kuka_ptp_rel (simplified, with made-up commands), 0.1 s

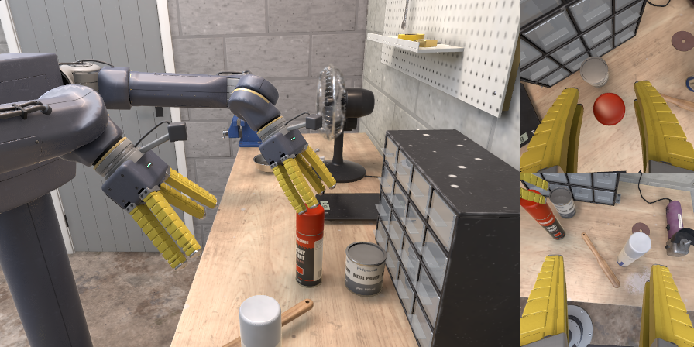R joints 99 42 -95 127 -149 85 49, 605 -119 252, 64 21 -74, 32 -95 0, 110. L joints 83 34 -79 103 -155 94 32, 726 133 211, 61 -9 -79, -15 -99 0, 77. Camera 878 -536 553, -35 85 -39, 93 37 -3

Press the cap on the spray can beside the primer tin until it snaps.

R: PTP_REL {A1 -0.03, A2 0.00, A3 0.00, A4 -0.07, A5 0.03, A6 -0.06, A7 -0.04}
L: PTP_REL {A1 -0.03, A2 -0.08, A3 -0.01, A4 -0.18, A5 0.13, A6 -0.04, A7 -0.13}
L: GRIP(38.0)
